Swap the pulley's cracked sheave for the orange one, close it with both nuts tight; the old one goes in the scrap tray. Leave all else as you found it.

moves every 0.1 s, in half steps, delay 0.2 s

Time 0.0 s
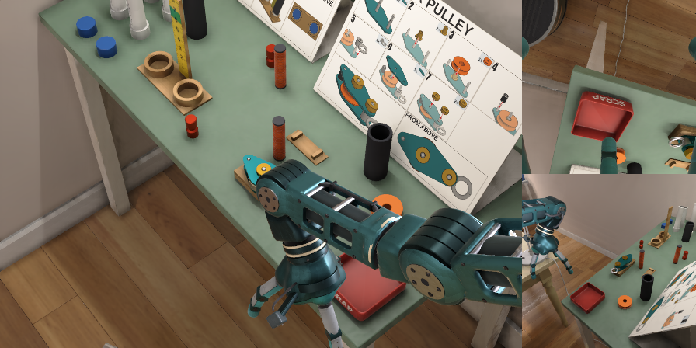C553 R510799407500600500454500589148t500416653i573542653m427542653e548719381

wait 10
R501500503500492500500t500506500i495497500m505497500
R501500503500482500500t500512500i490494500m510494500
R502500507500468500500t500511500i490494500m510494500
R504502508500456500500t500509500i491495500m509495500
R504502512500448500500t500506500i491495500m509495500
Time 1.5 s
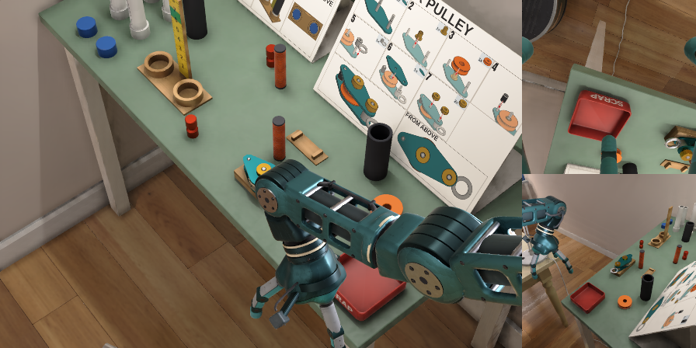C553 R510799408500600500449500586139t500422653i567539653m433539653e547718382

R505502510500444500500t500505500i491495500m509495500
R504500512500442500500t500505500i491495500m509495500
R505502510501442498500t500507500i491495500m509495500
R505502510501442498500t500508500i491495500m509495500
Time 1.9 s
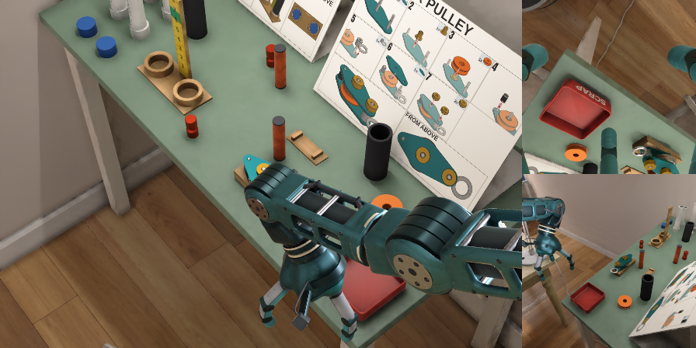C553 R511800410499600500422500563115t500432653i556532653m444532653e544715383

R504500512502442501500t500508500i490494500m510494500
R503500514502442501500t500508500i490494500m510494500
R503500516500444500500t500508500i490494500m510494500
R499496521501444498500t500508500i490494500m510494500
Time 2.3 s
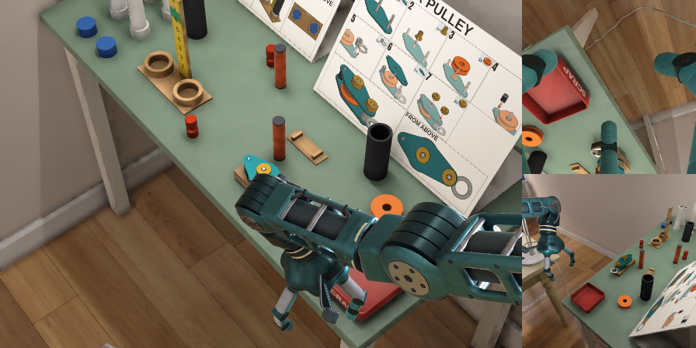C553 R512800412500600500403500526092t500441653i545526653m455526653e543716380

R497494526500444500500t500509500i489494500m511494500
R494494528500442500500t500512500i490494500m510494500
R495494530502442501500t500512500i495497500m505497500
R493492530502442501500t500513500i497498500m503498500
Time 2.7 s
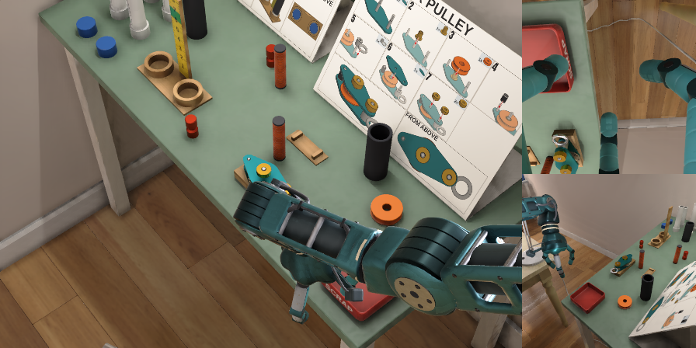C553 R512799416500600499401500486067t500451653i533519653m467519653e544718377

R496492528502444501500t500505499i493496498m507496498
R496492528500444500500t500516494i477487490m523487490
R496492528500442500500t500502499i499499499m501499499
R493492531502442501500t500501501i506504502m494504502
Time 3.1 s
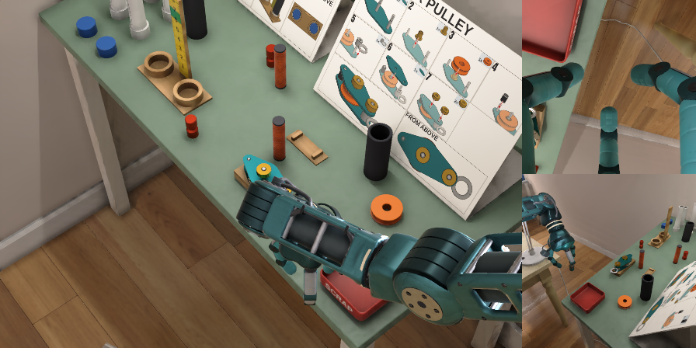C553 R510798423500600500415500447047t500466653i526515653m474515653e546721376

R493492530502442501500
R493492530502442501500
R496492528500444500500
R496492528500444500500
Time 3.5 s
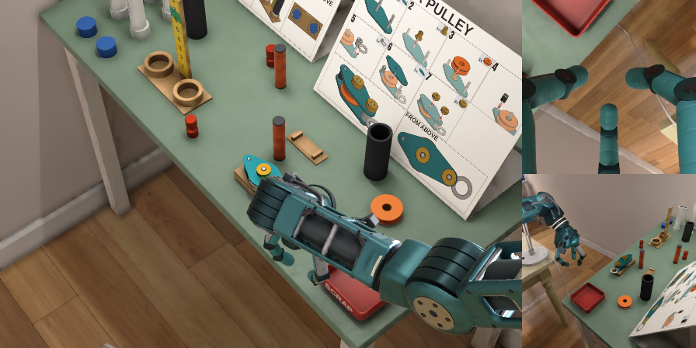C553 R509796429500600500444500417042t500469652i524514652m476514652e550724375

R493492530500442500500
R493494530502442501500
R495492530501444503500
R496492528499446502500
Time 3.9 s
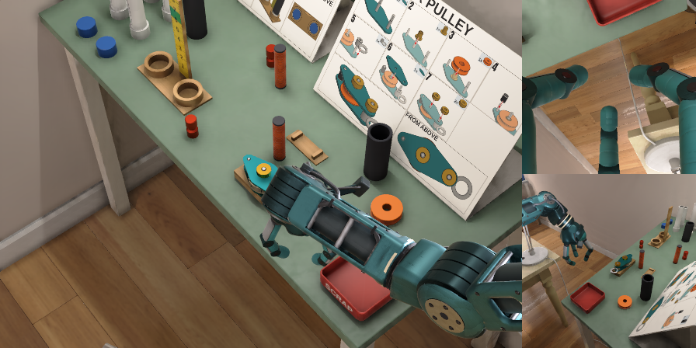C553 R508794435501600499481500402045t500469652i526515652m474515652e554726375

R497492526500448500500
R497494520502460501500
R498496512502474501500
R500498506500488500500
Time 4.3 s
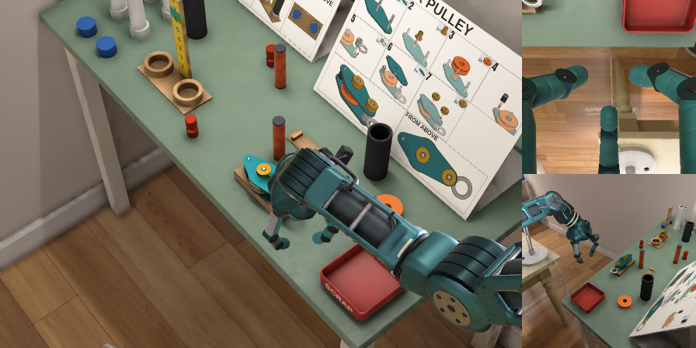C553 R507793441500600500520500402045t500469652i526515652m474515652e557727377

hold
hold
hold
R499500497
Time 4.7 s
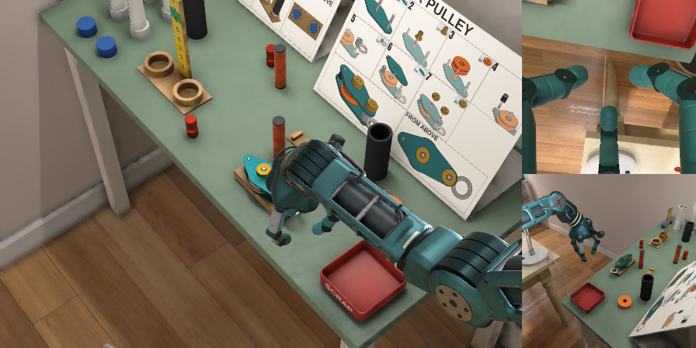C553 R506792442500600500532500405045t500469652i526515652m474515652e557727378

R497500497 B500500499
B500500497
R496500499500498500500 B500500495
R497500497 B500500493
R493500495 B500500492
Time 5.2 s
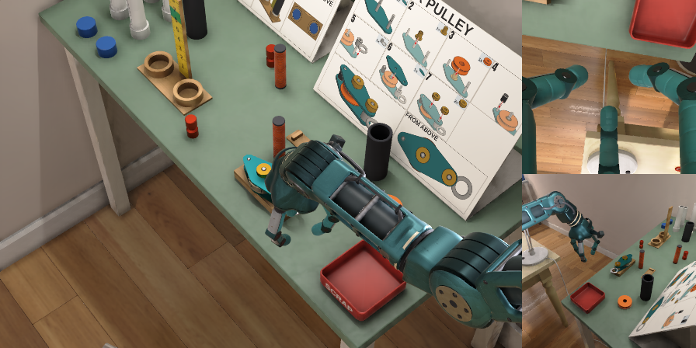C553 R507792442500600500531500405045t500469652i526515652m474515652e557727378

R492500493500498500500 B500500490
R488500492 B500500489
R485500488500496500500 B500500487
R482500485500496500500 B500500486
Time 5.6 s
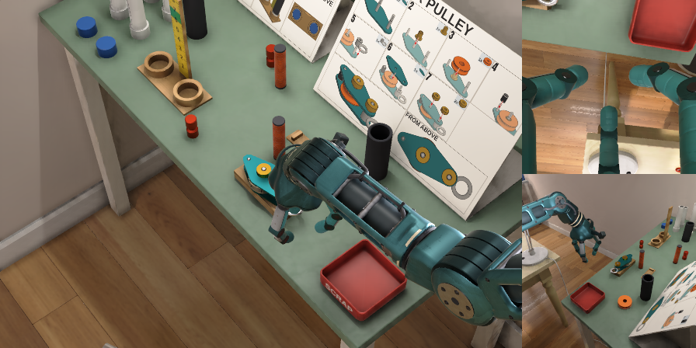C553 R508792444500600500531500405045t500469652i526515652m474515652e558727379

R480500483500494500500 B500500485
R478500483500494500500 B500500484
R477500480500494500500 B500500482
R473500480499494502500 B500500481
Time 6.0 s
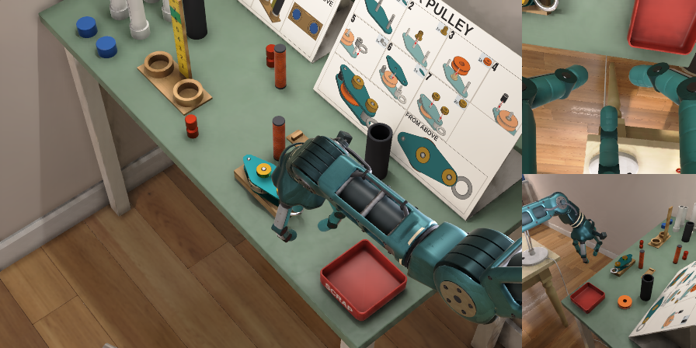C553 R509792444500600500530500405045t500469652i526515652m474515652e559726379

R473500478499494502500 B500500480
R469500475500494500500 B500500479
R467500475500492500500 B500500478
R465500474500492500500 B500500477
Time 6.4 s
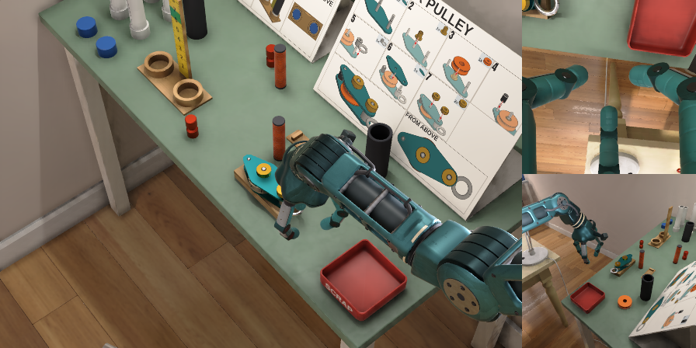C553 R510792445500600500529500404045t500469652i526515652m474515652e560726380

R465500472500492500500 B500500477
R463500470500490500500 B500500476
R462500471500490500500 B500500475
R460500469500490500500 B500500474
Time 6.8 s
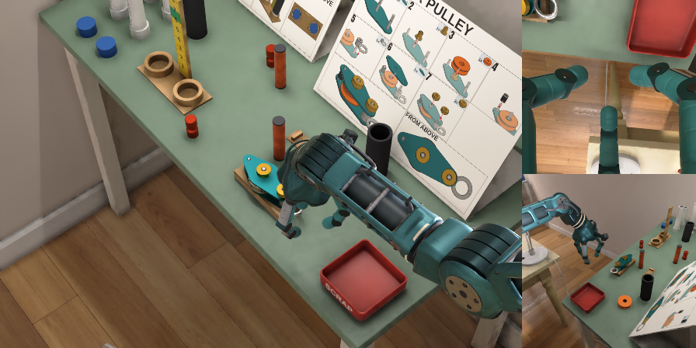C553 R511792446500600500528500404045t500469652i526515652m474515652e560726381

R460498470500492500500 B500500474
R457500469498490500500 B500500475
R457500467498490500500 B500500474
R457500466500490500500 B500500474
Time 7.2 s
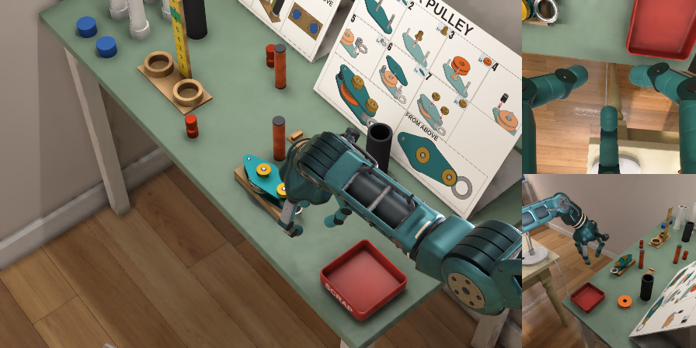C553 R512792446500600500527500404045t500469652i526515652m474515652e561725382

R458498467500490502500 B500500474
R457500468500490502500 B500500474
R457500467500490500500 B500500474
R456500468500490500500 B500500474
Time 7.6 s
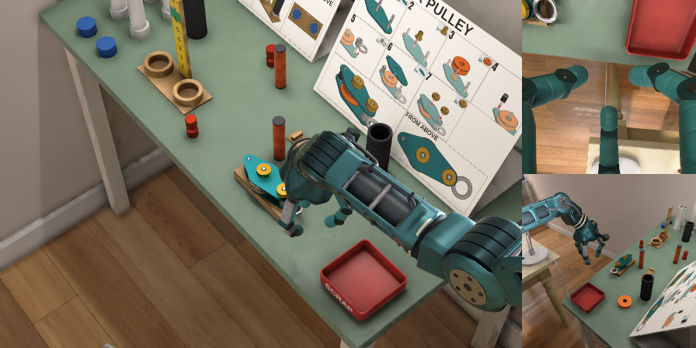C553 R512792446500600500528500404045t500469652i526515652m474515652e562725382

R458500468500490500500 B500500475
R457500467500490500500 B500500476
R458500466500490500500 B500500477
R460500468500490500500 B500500477
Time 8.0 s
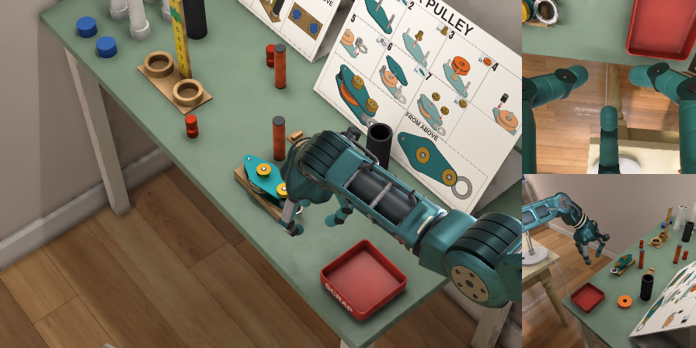C553 R512792447500600500527500404045t500469652i526515652m474515652e562724383

R462500471500490500500 B500500477
R461498472500490500500 B500500478
R463500472500492500500 B500500480
R462500473500492502500 B500500481
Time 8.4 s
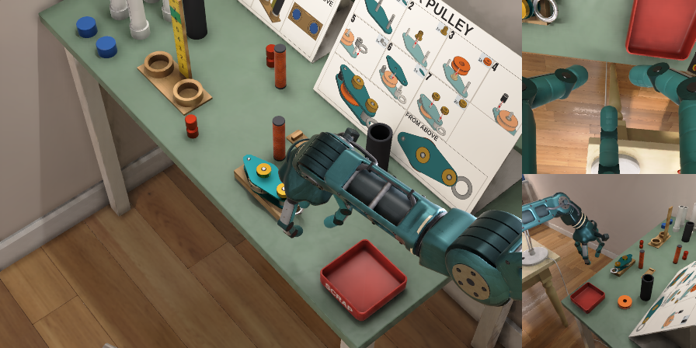C553 R512792446501600500528500404045t500469652i526515652m474515652e562723383

R466500473498492502500 B500500482
R468500475498492500500 B500500483
R470500477500492500500 B500500484
R472500479500492500500 B500500486
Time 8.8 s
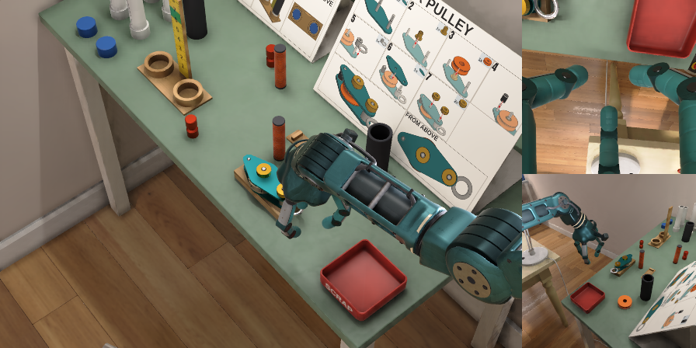C553 R511792446500600500528500404045t500469652i526515652m474515652e562722383

R473500479500494500500 B500500487
R474498481500494500500 B500500489
R478498482 B500500490
R480500486500496500500 B500500491
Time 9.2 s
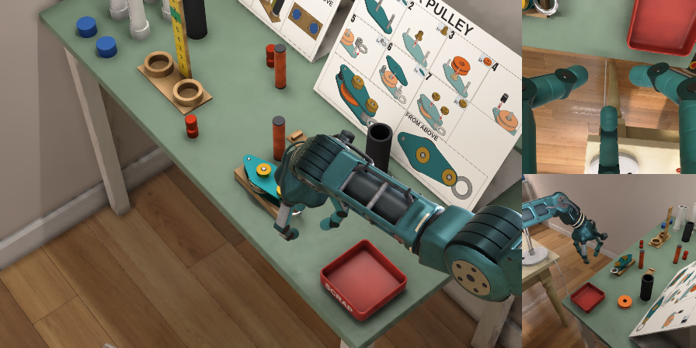C553 R510792445500600500529500404045t500469652i526515652m474515652e562721384

R485502487500496500500 B500500493
R487500489500496500500 B500500495
R487500489 B500500496
R490500492500498500500
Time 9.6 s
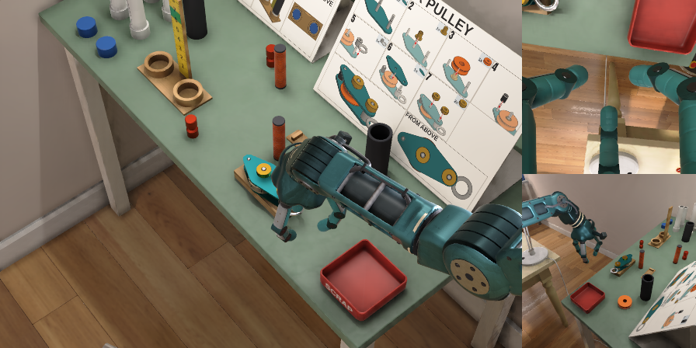C553 R509792444500600500530500405045t500469652i526515652m474515652e561720384

R490500492500498500500
R492500492500496500500
R494498491 B502500501
R496500491
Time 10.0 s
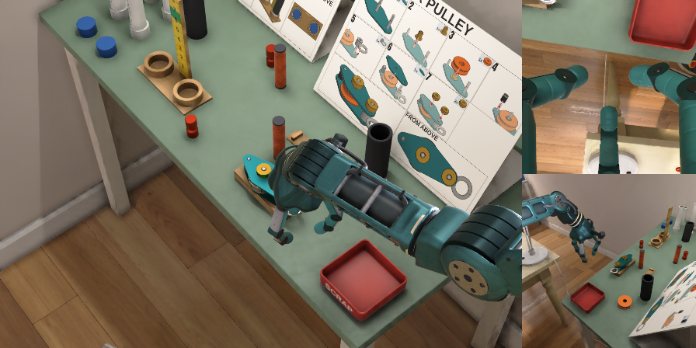C553 R507792443500600500531500405045t500469652i526515652m474515652e560720383

R498500492 B504500500
R500500492 B505500500
R500500490 B506500500
R499502488 B506500500
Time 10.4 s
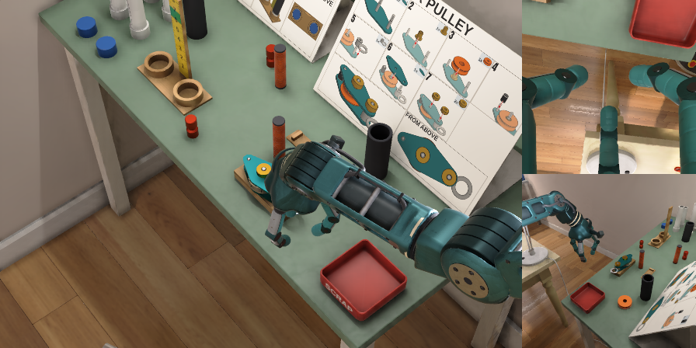C553 R506792442500600500532500405045t500469652i526515652m474515652e560720383

R499500486 B507500500
R498500484 B508500500
R498500482 B509500500
R497500480 B510500500
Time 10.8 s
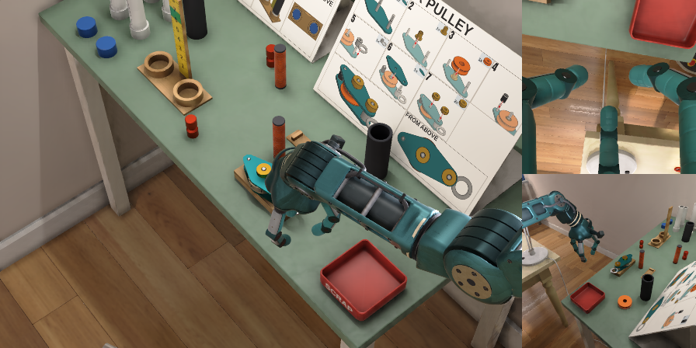C553 R506792442500600500532500405045t500469652i526515652m474515652e561722383

R497500480 B511500500
R499500478 B512500500
R498500476 B512500500
R496500474 B513500500
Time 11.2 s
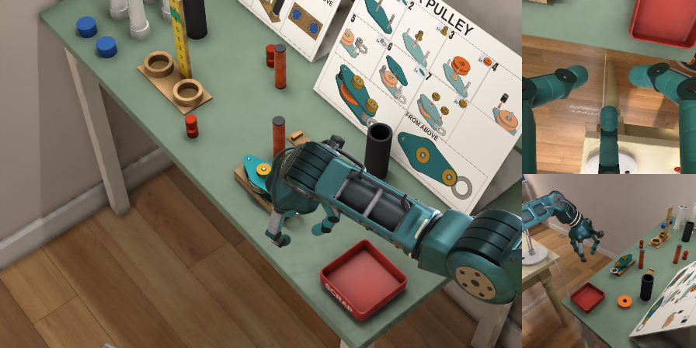C553 R506792442500600500532500405045t500469652i526515652m474515652e563724385

R495500472 B513500500
R497500472 B514500500
R497500472 B515500500
R497500470 B516500500
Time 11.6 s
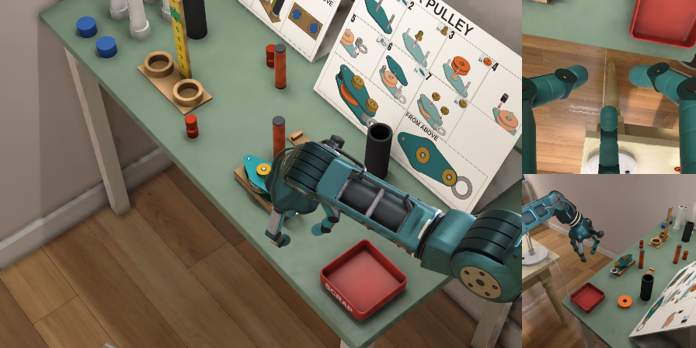C553 R506792442500600500532500405045t500469652i526515652m474515652e565727386

R497500470 B516500500
R496500468 B516500500
R496500466 B516500500
R496500466 B517500500
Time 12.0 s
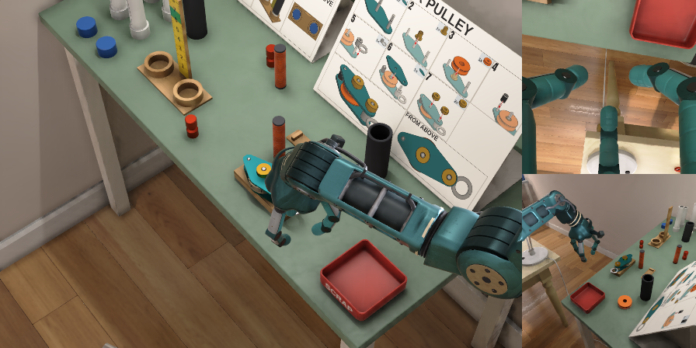C553 R506792442500600500532500405045t500469652i526515652m474515652e567729389

R495500464 B518500500
R498500466 B518500500
R496500466 B518500500
R496502466 B518500500
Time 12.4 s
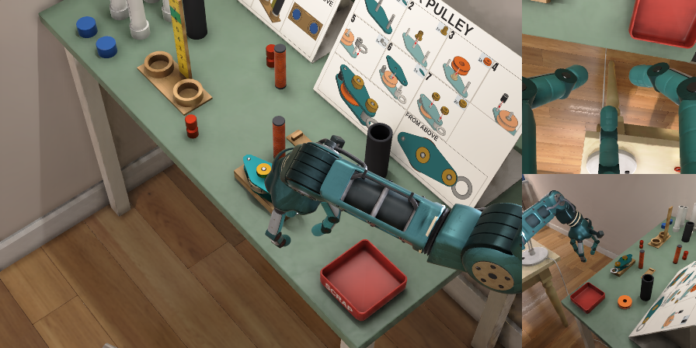C553 R506792442500600500532500405045t500469652i526515652m474515652e569731392

R495500464 B518500500
R495500464 B518500500
R495500462 B519500500
R497500464 B519500500
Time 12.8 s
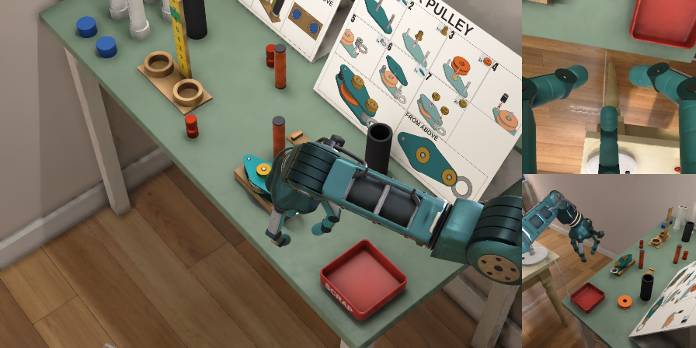C553 R506792442500600500532500405045t500469652i526515652m474515652e571733395

R497500464 B518500500
R495500464 B518500500
R495500462 B518500500
R495500464 B518500500
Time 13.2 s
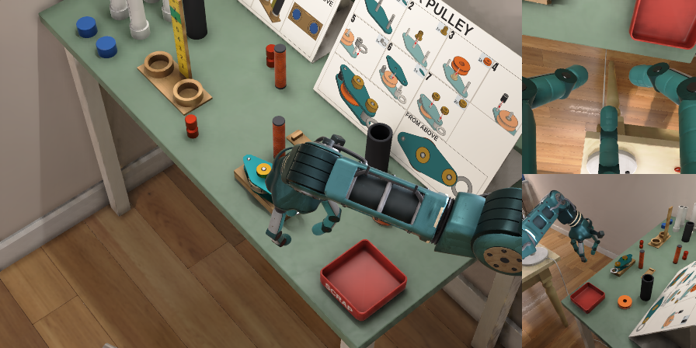C553 R506792442500600500532500405045t500469652i526515652m474515652e573734399

R496500466 B517500500
R496500468 B517500500
R496500468 B517500500
R496500466 B517500500
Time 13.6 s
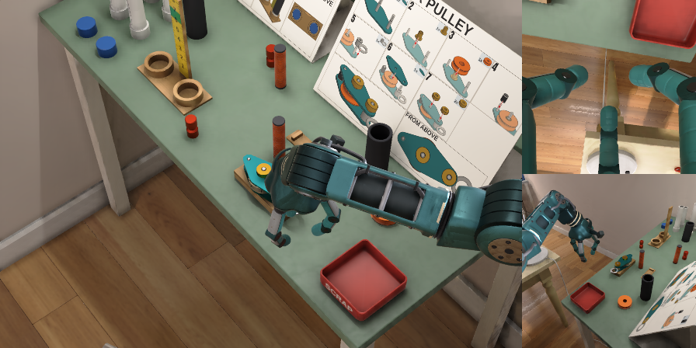C553 R506792442500600500532500405045t500469652i526515652m474515652e574735404

R496500468 B516500500
R497500470 B516500500
R497500470 B515500500
R497500470 B514500500
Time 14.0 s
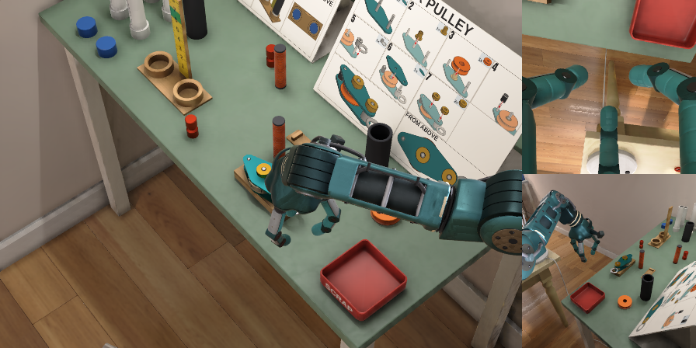C553 R506792442500600500532500405045t500469652i526515652m474515652e576736408

R497500472 B514500500
R498498474 B513500499
R496500476 B513500499
R497500478 B512500500
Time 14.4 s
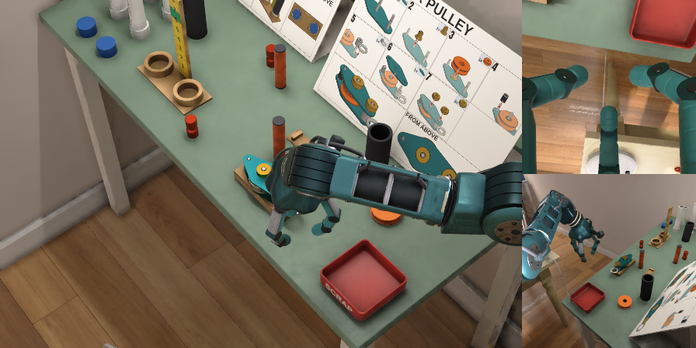C553 R506792442500600500532500405045t500469652i526515652m474515652e576736411

R497500478 B511500500
R497500480 B510500500
R498500482 B509500500
R500500482 B509500500
